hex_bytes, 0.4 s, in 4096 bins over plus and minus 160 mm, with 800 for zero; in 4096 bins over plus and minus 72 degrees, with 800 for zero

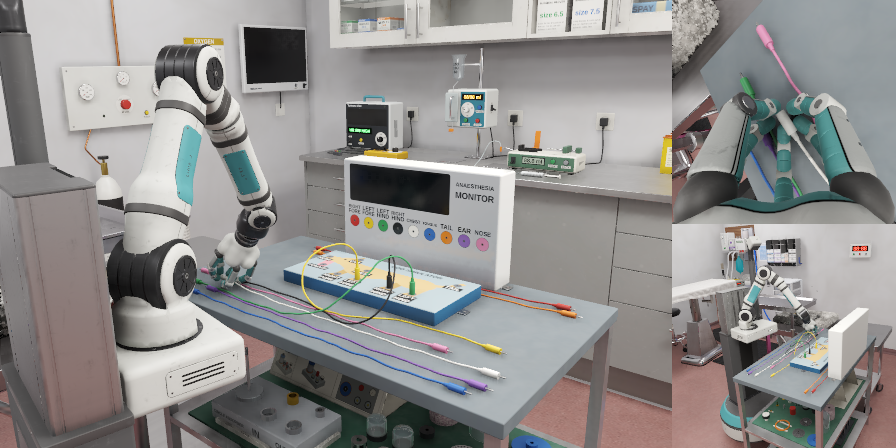R -296 511 1430, -46 79 41, 58 62 -53, 23, tips 0 -20 146, 18 -6 146, 12 16 146, -11 15 146, -18 -6 146. Base. Camera 537, -1 26 97, 100 2 0

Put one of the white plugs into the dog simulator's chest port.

8027FB7EE85E805802DC5800800800800800800800800800800800800800800800800800800
